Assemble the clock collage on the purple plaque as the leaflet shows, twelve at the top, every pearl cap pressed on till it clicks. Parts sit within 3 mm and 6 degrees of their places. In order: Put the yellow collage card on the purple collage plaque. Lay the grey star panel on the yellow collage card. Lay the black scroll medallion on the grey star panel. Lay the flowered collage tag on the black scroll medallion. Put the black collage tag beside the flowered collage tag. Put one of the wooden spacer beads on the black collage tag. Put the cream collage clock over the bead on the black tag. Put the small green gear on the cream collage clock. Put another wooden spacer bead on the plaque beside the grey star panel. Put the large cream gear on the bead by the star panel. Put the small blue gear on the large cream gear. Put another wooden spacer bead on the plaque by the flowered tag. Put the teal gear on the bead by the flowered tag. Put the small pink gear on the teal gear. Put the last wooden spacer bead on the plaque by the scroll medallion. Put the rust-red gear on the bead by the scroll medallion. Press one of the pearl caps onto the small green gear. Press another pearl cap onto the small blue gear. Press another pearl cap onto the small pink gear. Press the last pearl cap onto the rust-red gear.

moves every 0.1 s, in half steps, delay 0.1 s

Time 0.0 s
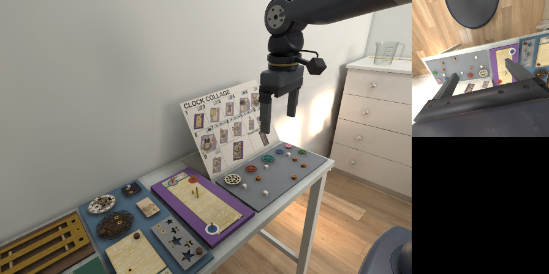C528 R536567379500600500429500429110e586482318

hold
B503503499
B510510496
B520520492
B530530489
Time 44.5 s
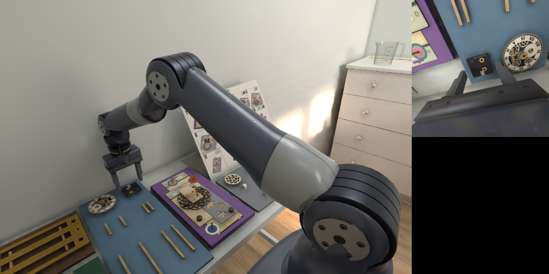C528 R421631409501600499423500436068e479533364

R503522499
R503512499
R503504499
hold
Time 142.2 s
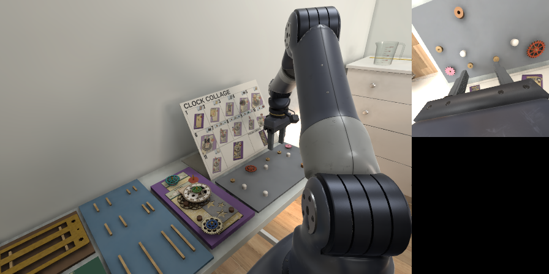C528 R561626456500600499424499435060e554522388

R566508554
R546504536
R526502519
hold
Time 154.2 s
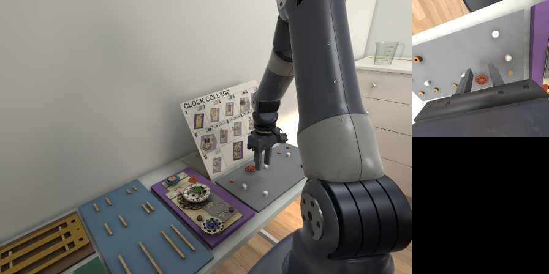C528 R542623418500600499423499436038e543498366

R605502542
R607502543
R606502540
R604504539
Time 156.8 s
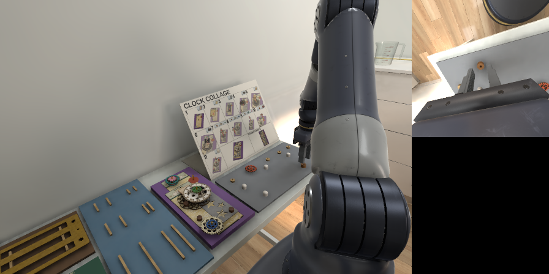C528 R577632431500600499424500435030e562511377

R499522497
R499514497
hold
R500502500
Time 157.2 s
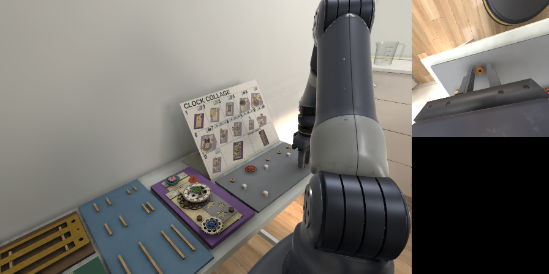C528 R577635431500600499424500435030e562513379

hold
hold
R501498498501500498470
hold
R498498499
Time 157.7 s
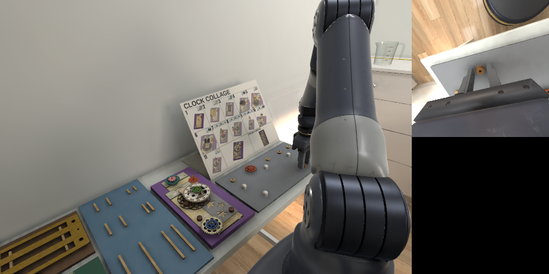C528 R577635431501600500424500435020e562513379

hold
hold
hold
hold
hold
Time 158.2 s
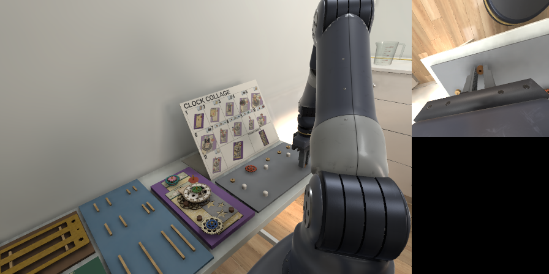C528 R577635431501600500424500435016e562512379

R499484497
R491470495500502500500
R467464488500506500500
R440466480500512500500
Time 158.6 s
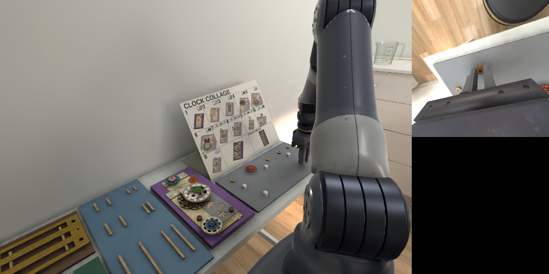C528 R572629430501600500422501438016e560509376

R417476471500518500500
R402488465499524502500
R396496464501528503500
R396496464501530503500
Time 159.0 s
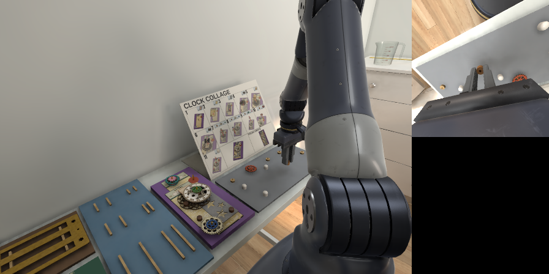C528 R554627423501600500413501452016e549503371

R398496465500532500500
R400496466500534500500
R397496467501536503500
R399496468501538503500
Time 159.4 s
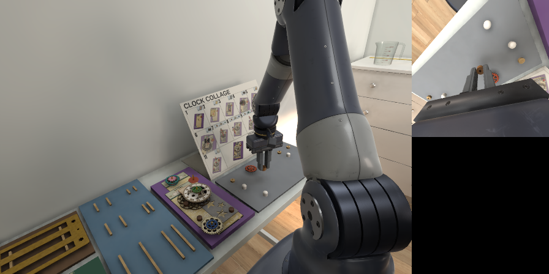C528 R531626416501600500403501476016e537499367

R397496471499538502500
R396496477499538502500
R394498488499538502500
R395498495499536502500
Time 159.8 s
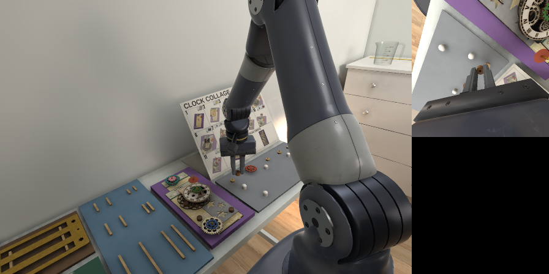C528 R509626411501600499400501504016e525500365

R391498505502534501500
R395498511502530501500
R400496519499526502500
R414498522499520502500
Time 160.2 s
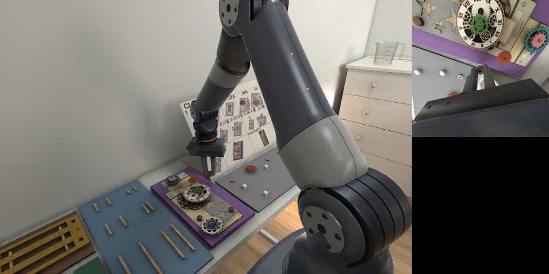C528 R483625414501600499404501529016e513504365

R436498519501514503500
R462498510502508501500
R482498503
hold
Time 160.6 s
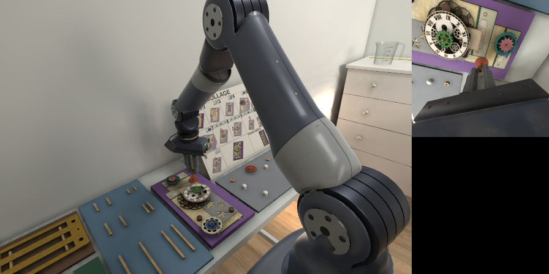C528 R475625416501600500406501534016e508508367

hold
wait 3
R504498500
hold
hold
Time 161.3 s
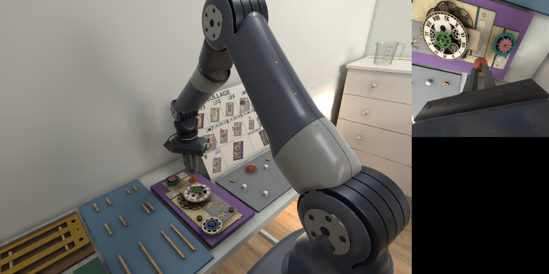C528 R475625417501600500406501534016e508508367

hold
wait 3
R502500501492500502500
R502502501486500504500
R502504501
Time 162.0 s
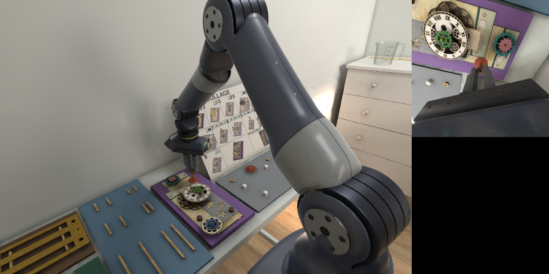C528 R475625417499600494406501534016e508509369

R501504498497500501500
R501506498
R500508500
R500508500
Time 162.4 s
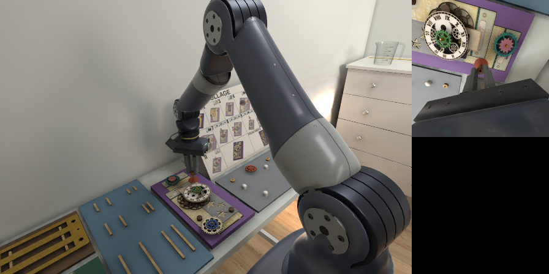C528 R475627417499600493406502534016e508510370

R501510498
R501514498
R501516498
R503516499
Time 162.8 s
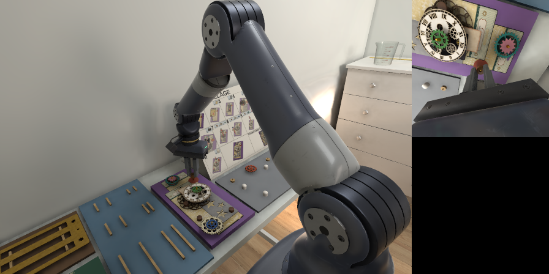C528 R475631417499600493406502534016e507512371

R503516499
R501510498
R501504498
hold
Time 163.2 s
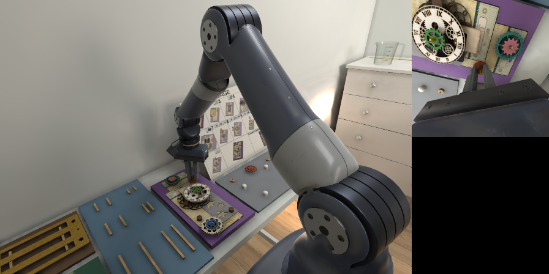C528 R475633417499600493406502534016e507513372

hold
R503500499500500500526
hold
hold
hold
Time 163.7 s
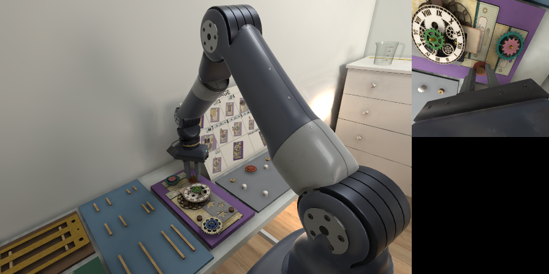C528 R475633417499600493406502534035e507514372

hold
hold
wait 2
R500490500
R500474500
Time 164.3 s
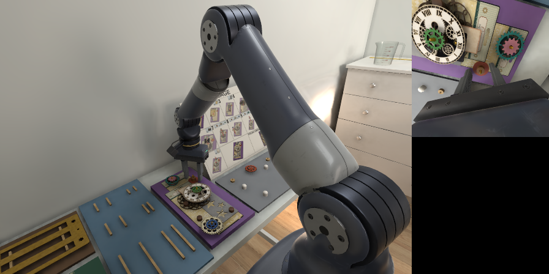C528 R475633417499600493406502534042e507513372

R510454499
R526440499
R552450497
R586474494503500499500
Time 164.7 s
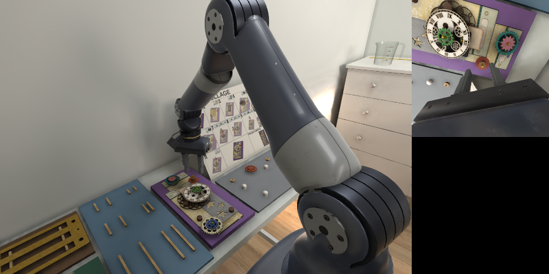C528 R481622417499600493406501534042e512506367

R607496499504500500500
R615506512504500500500
R610508528504500498500
R609508539504500498500
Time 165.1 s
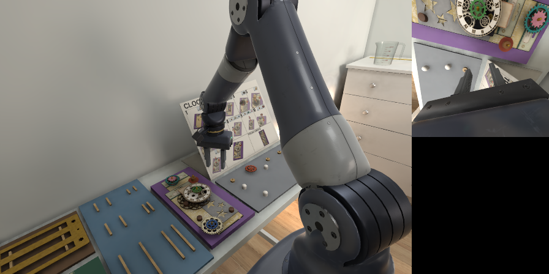C528 R505622419499600497406500534042e524502368

R607512547
R601514549503500499500
R580518541504500498500
R546524524
